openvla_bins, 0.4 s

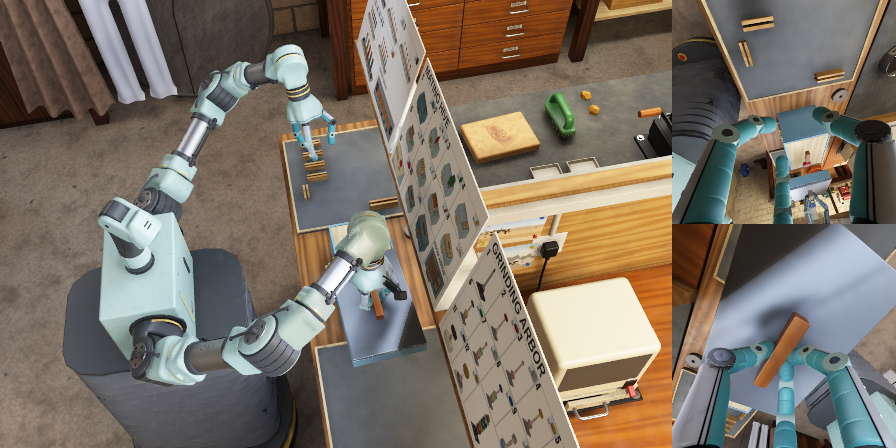R 79 163 1487, 7 60 79, -98 21 -7, 10, tips 0 -21 146, 6 7 142, -6 7 142. L -53 -203 1780, 25 80 55, 85 -45 27, 57, tips 0 45 146, 17 -9 146, -39 -25 145. Base. Camera 1527, -7 -60 -80

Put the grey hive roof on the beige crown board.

122 75 176 129 129 132 13 128 129 127 130 128 129 127 128 128 128 128 128 128 128 128 103 128 128 128 128 128 128 128 128 128 128 128 128
